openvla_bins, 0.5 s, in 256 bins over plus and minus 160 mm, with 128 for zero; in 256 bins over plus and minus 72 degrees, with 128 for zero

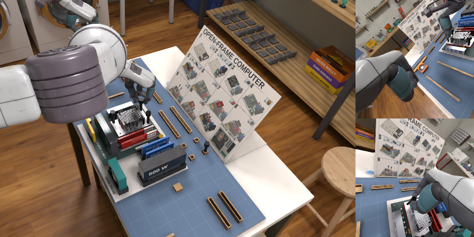R -128 -67 1134, -7 66 75, 98 17 -5, 3, tips 21 41 153, 24 73 155, 9 56 79. L -345 -304 1226, -8 65 75, -99 2 -12, 0, tips 30 -54 100, 26 -60 154, 8 -54 93. Camera 926, 8 -66 -75

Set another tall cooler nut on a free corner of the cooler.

128 133 134 126 138 137 0 128 128 128 128 128 128 128 128 128 128 128 128 128 128 128 0 128 128 128 128 128 128 128 128 128
